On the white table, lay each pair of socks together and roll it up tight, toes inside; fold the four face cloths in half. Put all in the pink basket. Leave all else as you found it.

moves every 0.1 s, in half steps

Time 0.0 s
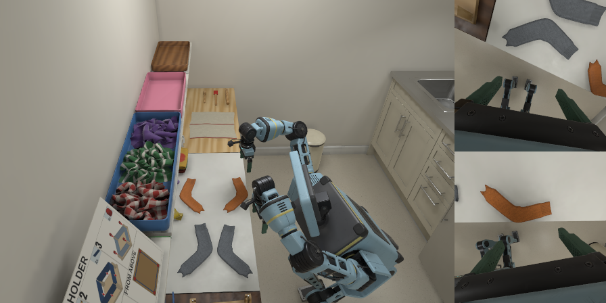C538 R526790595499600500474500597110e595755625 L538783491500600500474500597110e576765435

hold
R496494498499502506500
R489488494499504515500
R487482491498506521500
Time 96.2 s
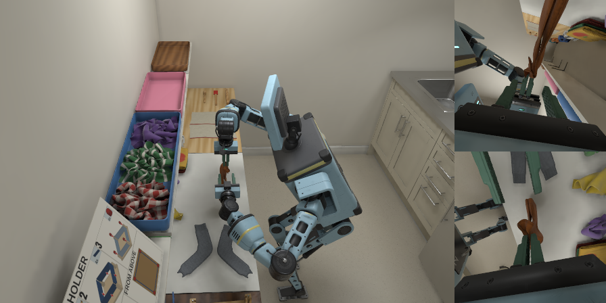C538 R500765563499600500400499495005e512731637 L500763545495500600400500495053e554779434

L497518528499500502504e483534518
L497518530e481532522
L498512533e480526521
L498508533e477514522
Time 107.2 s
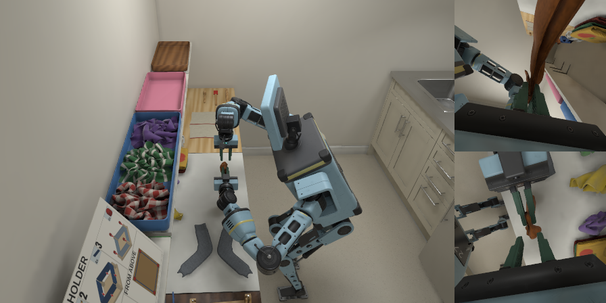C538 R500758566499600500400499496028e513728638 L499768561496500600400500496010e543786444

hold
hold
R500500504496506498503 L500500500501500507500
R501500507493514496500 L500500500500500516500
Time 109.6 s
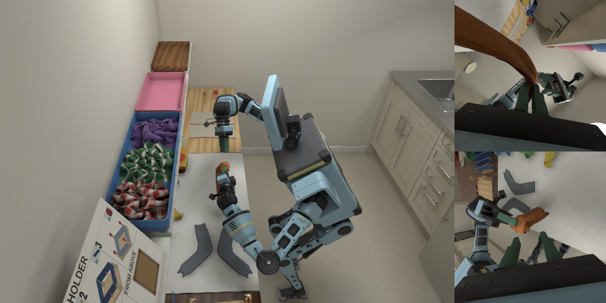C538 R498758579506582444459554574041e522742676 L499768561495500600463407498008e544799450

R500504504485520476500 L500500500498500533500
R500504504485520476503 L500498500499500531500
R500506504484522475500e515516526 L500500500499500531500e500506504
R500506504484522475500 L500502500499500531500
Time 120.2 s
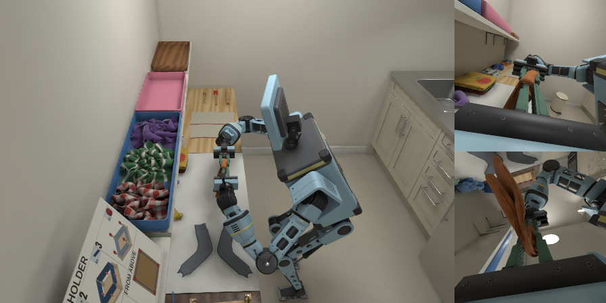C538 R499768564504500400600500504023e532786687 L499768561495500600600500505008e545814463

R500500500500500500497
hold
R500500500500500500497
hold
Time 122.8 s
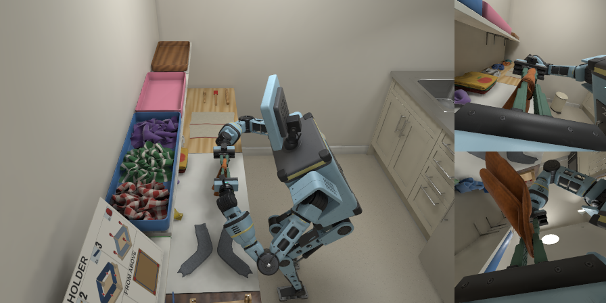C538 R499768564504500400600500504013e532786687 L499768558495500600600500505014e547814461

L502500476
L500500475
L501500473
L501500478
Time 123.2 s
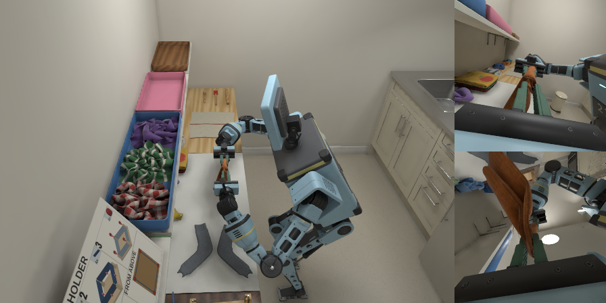C538 R499768564504500400600500504013e532786687 L499768552495500600600500505014e550814458

L501500485
L500500491
hold
hold
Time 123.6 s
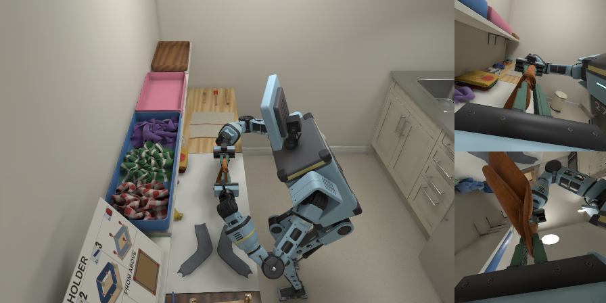C538 R499768564504500400600500504013e532786687 L499768550495500600600500505014e551814457

L500500500
hold
hold
hold
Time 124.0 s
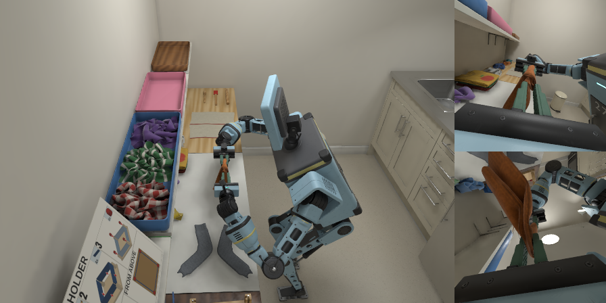C538 R499768564504500400600500504013e532786687 L499768550495500600600500505014e551814457

hold
hold
R500500500500500509500 L499500497499500493500
R500500500497500519500 L499498497499500481504e499486486
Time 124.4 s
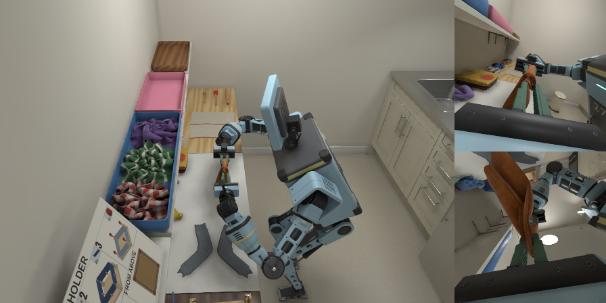C538 R499768564504499400600505504013e532786686 L499768550495500600600496505015e551814457

R500500500497502528500 L497498496499498472500
R500500500495502534500 L497498496498498465500
R500500500495502536500 L497496496497498462500
R500500500494504537500 L497496496497498462504
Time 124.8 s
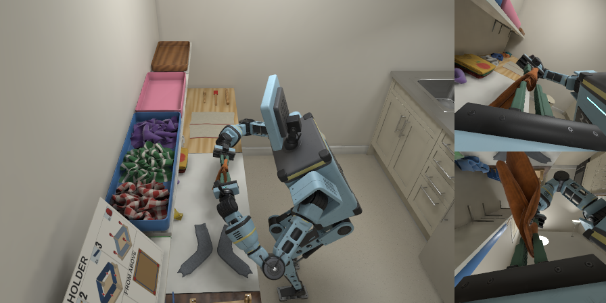C538 R499768564503496400596529502013e533791685 L499767549494503600595470506022e550810453

R500500500494504537500 L498498495499498463500
R500502500495502538500 L500498496499500463500
R500502500495502538500 L498496495497500462500
R500500500494502537500 L497496496497498462504
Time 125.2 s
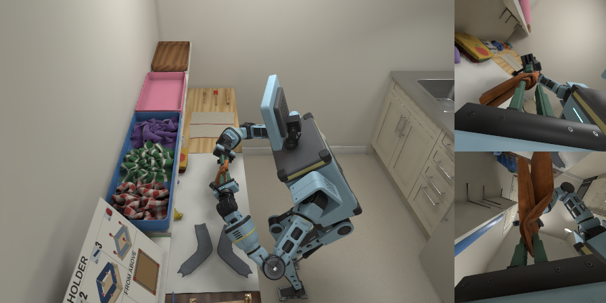C538 R499768565503492400583555498012e534797683 L498766548494505600583445508026e550806450

R500500500494502537500 L497496496497498462500
R500500500495504536500 L498496495500498462500
R500500500495504536500 L498496495499498463500
R501500498495502538500e505522487 L499498497497498462505e497476485
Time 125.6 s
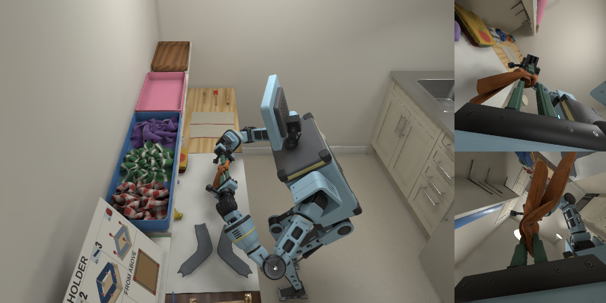C538 R499768564504488401565576494012e536803680 L498765547495507600564424509031e549803448

R500500500495502538500 L499498497497498462500
R500500500494504537500 L498496495499498463500
R500500500495506536500 L499496497499496463500
R500500500495506536500 L499496497497496462505
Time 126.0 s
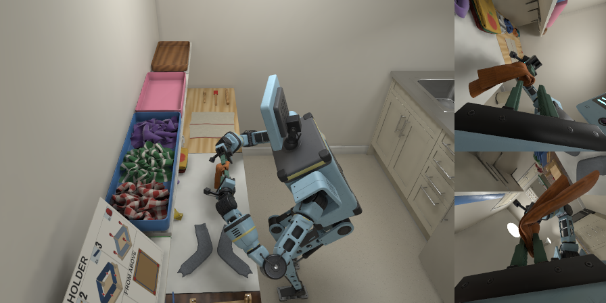C538 R499768565504485401541590488012e537808677 L498765547495510599540409511036e549798445

R502500501496506537500 L499498497497496462500
R500500500496508537500 L499498497499496463503
R500500500495508536500 L501498498499494463500
R501500498494508537500e508520486 L501496498497494462503
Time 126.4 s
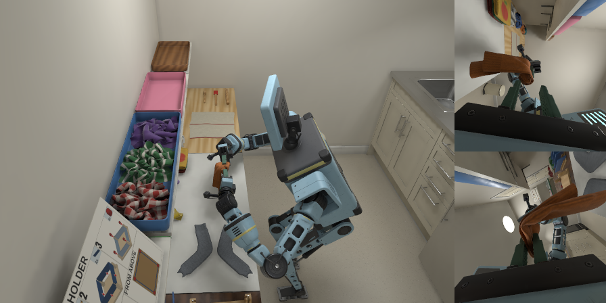C538 R499768565503482402514597483012e539813674 L498764546494512599512402513042e549794443

R500500500494508537500 L501496498499496463500
R500500500495506536500 L498498499499496463500e498478490
R500502500496506537500 L498498499497494462500
R500500500496508537500 L499496497497494462505
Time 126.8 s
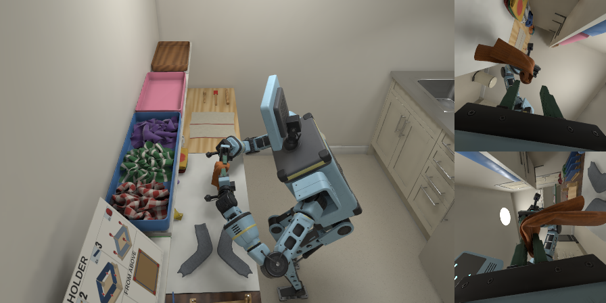C538 R499768565503479402485597479012e541818671 L498763546494515599483402513047e549789441

R500500500495508536500 L501496498499496463500
R500500500495508536500 L501498498499496463503
R500500500495508536500 L501498498499496463500
R500498500495508538500 L501496498499496463500
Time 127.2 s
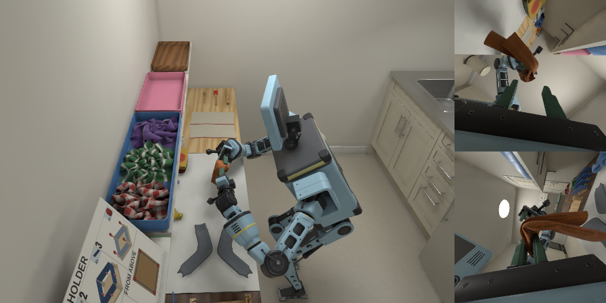C538 R499768565503475403459588476012e543822666 L498762545495516599456411513050e549786440

R500500500496508537500 L500498500499494463500
R500500500497508535500 L498498499499494463505
R500502500499510536500 L500500500499494463500
R500500500498510538500e503506490 L500500500501494464503
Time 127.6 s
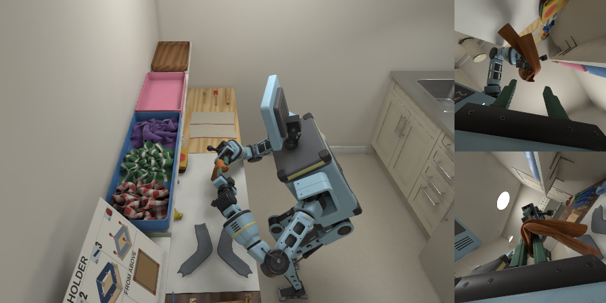C538 R499768565504474403434572478012e544826662 L498762545496518598433427510058e548783439

R500500500499510536500 L500500500501494464500
R500500500499510536500 L498500499501492464503
R501500498499510536500 L498498499502492462500e504482493
R501500498499510536500 L500498500502494462500
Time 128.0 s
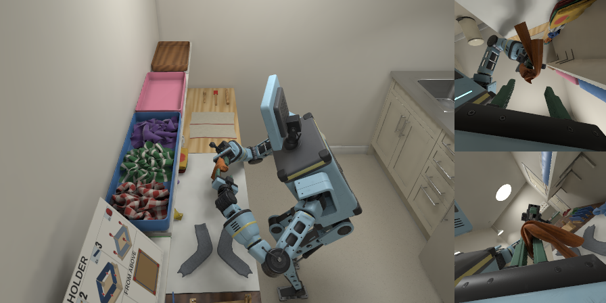C538 R499768564504474404416551483012e545827660 L498762545495517598415448505061e549780438

R500500500499510536500 L498500499501494464500
R500500500501510537497 L498500499501494464505
R500500500501510537500 L500500500502494462500
R500500500499508536500 L500500500502494462503
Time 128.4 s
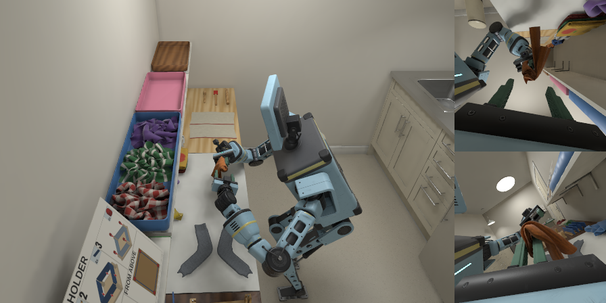C538 R499768564504474403404526489011e546829657 L498762545496517598403474500069e549778437

R500500500499508536500 L500500500501492464500
R500500500499510536500 L498500499500492466500
R500500500498508529500 L500498500502496471500
R500500500499506520500 L500498500501498480500
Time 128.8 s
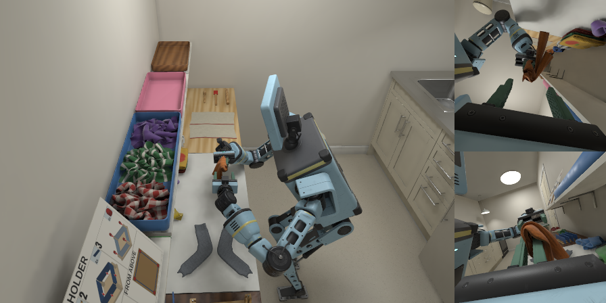C538 R499768564504474404400504494011e546830654 L498762545495517598400495496069e550776437

L500500500500498491500
hold
hold
hold
hold
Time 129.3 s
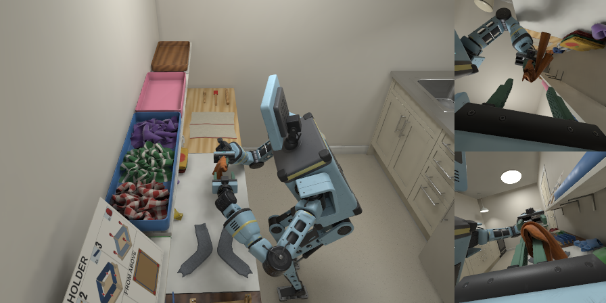C538 R499768564504474404400501496011e547830654 L498762545495517598400499495069e550776436

hold
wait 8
L498502508498500499500
L496504516496500498503
L495508522496500500500
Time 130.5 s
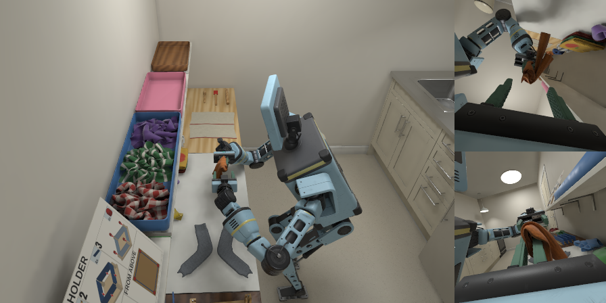C538 R499768564504474404400501496011e547830654 L497762548495519598400500495072e548776437

L495508527496500500500
L496508529496500500500
L495510531494500499497e479488514
L496510529e478486515
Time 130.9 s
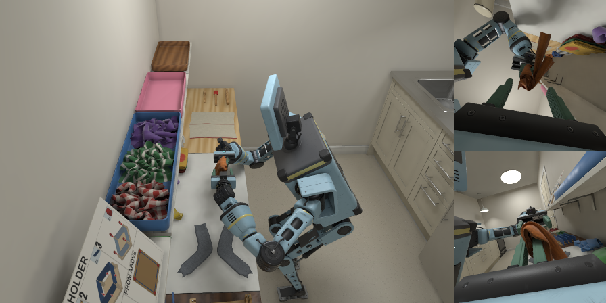C538 R499768564504474404400501496011e547830654 L496765554496522597400500495069e544774441

L498510529498500499497
L502508526500500500500
L505506525500500500497
L507506522
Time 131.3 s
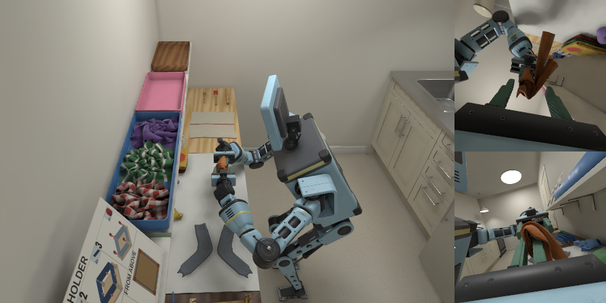C538 R499768564504474404400501496011e546831654 L496766560496523597400500495063e540773443

L508504515500500500497
L510504507
L510502503500500500497
hold
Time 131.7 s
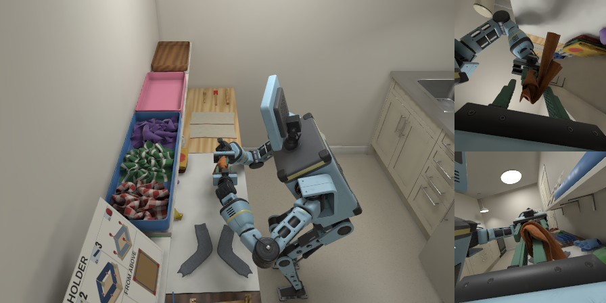C538 R499768564504474404400501496011e546831654 L498767561496523597400500495057e539773444

L502498501500500500497
L500500500
L500500500500500500497
hold
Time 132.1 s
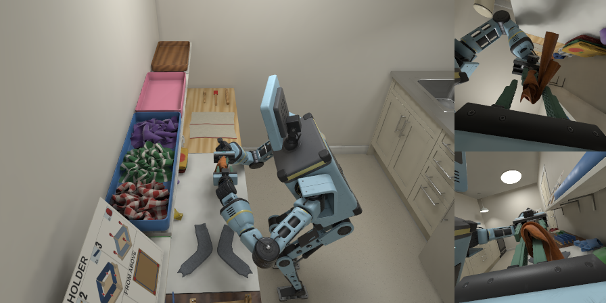C538 R499768564504474404400501496011e546831654 L498767561496523597400500495051e539773444

L500500500500500500497
hold
L500500500500500500497
hold
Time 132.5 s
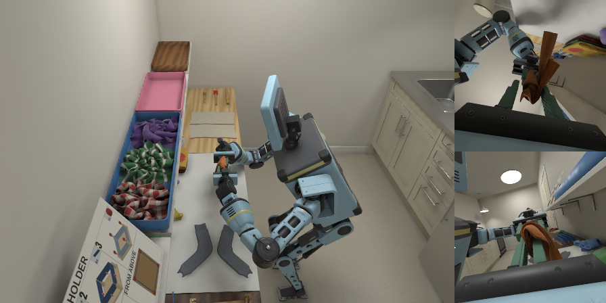C538 R499768564504474404400501496011e546831654 L498767561496523597400500495045e539773444

L500500500500500500497
hold
L500500500500500500497
hold
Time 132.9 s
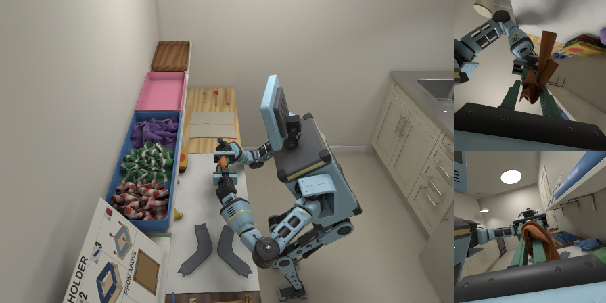C538 R499768564504474404400501496011e546831654 L498767561496523597400500495039e539773444

L500500500500500500497
hold
L500500500500500500497
hold
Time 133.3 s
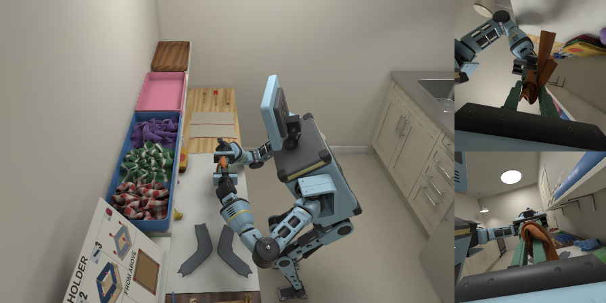C538 R499768564504474404400501496011e546831654 L498767561496523597400500495033e539773444

L500500500500500500497
hold
L500500500500500500497
hold
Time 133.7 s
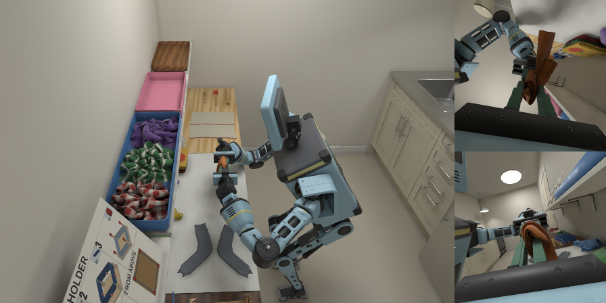C538 R499768564504474404400501496011e546831654 L498767561496523597400500495027e539773444

L500500500500500500497
hold
L500500500500500500497
hold
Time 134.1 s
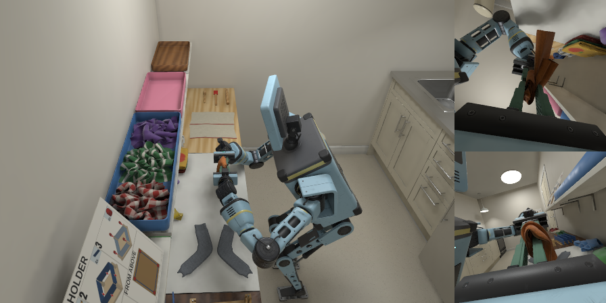C538 R499768564504474404400501496011e546831654 L498767561496523597400500495021e539773444

L500500500500500500497
hold
L500500500500500500497
hold
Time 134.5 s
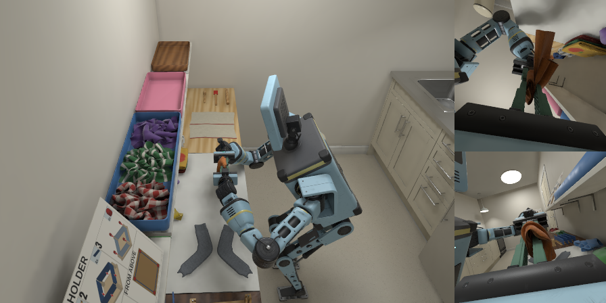C538 R499768564504474404400501496011e546831654 L498767561496523597400500495017e540773444

L500500500500500500497
hold
L500500500500500500497
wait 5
R500500500499500502505
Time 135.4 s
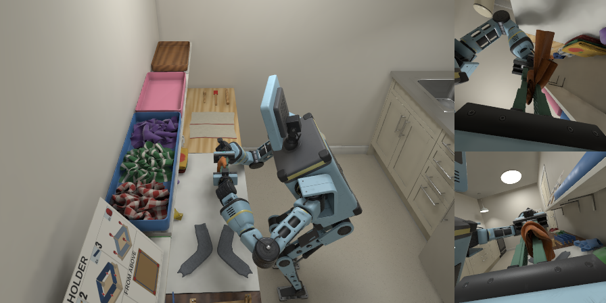C538 R499768564504474404400501496011e546831654 L498767561496523597400500495014e540773444

hold
hold
hold
R500502504
R500502509
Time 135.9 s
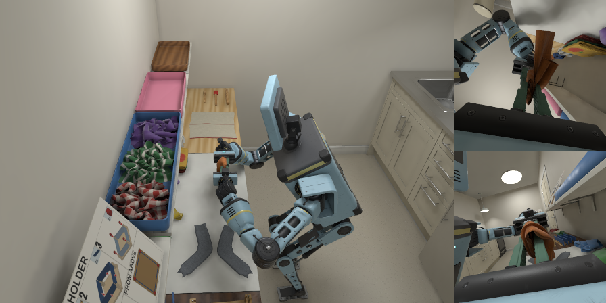C538 R499768565504473404400500496016e547831653 L498767561496523597400500495014e540773444

R500504516
R501506523
R501508528
R498508529
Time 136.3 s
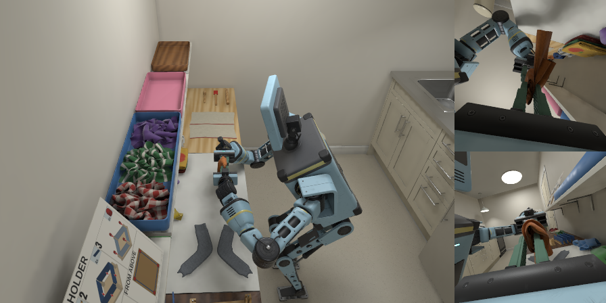C538 R499769569504474404400500496016e549831656 L498767561496523597400500495014e539773444

R498506529
R499506527
R499508527e512496520
R499508527e512496520
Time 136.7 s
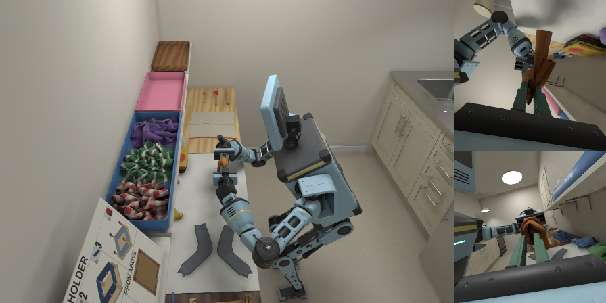C538 R499771575504474404400500496016e551831659 L498767561496523597400500495014e540773444

R501508528
R501508528
R498506524
R499504518
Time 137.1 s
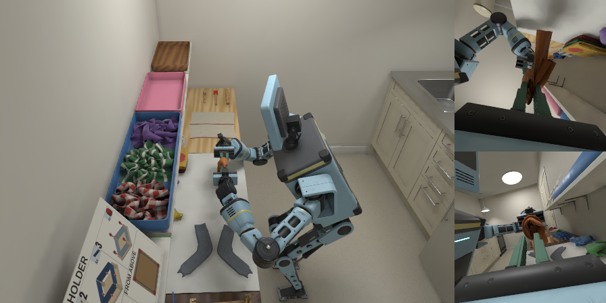C538 R498773581504474404400500496016e554831662 L498767561496523597400500495014e540773444

R500502509
R500500504
hold
hold
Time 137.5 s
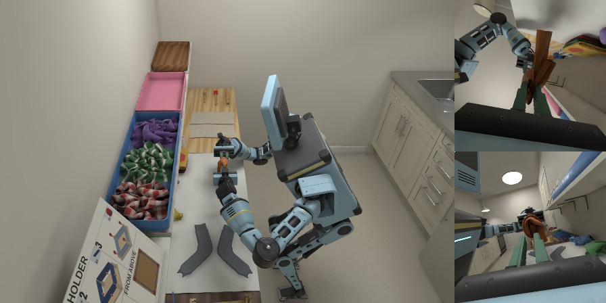C538 R498773583504473404400500496016e555831663 L498767561496523597400500495014e540773444

hold
R499498502509500500504 L500500500501502507500
R500496504518500501511 L500500500501502514500
R499492506524500502500 L500500500504502522500
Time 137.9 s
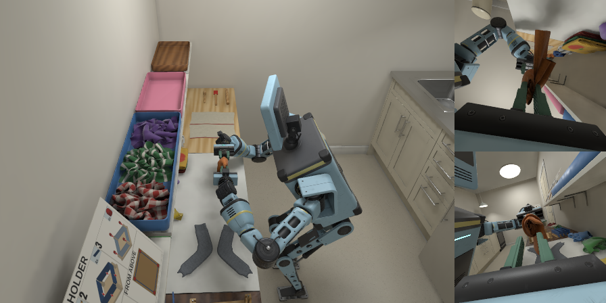C538 R498772583504482402400500496027e553829666 L498767561495522597400493496014e540774444

R498490508529498502506 L500500500504504527500
R499490511531498501500 L500500500505506530500
R499490511532500499507 L499500502505504530500
R499488511533500502500 L500500500505504530500
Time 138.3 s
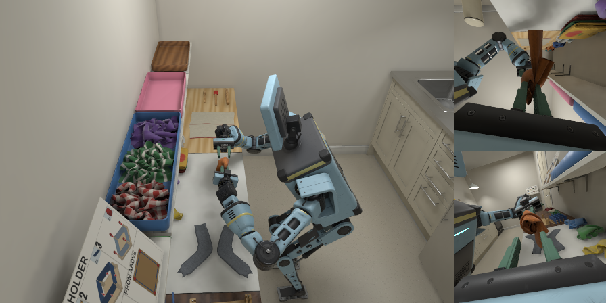C538 R498770585505505400400500495040e545818675 L498767561494518598404472499014e540778444

R499488511533500502507 L500500500503504529500
R499490511533498502500 L500500500503504529500
R497490510531498501506 L502500501505506530500
R496488507531500501500 L500500500505506528500
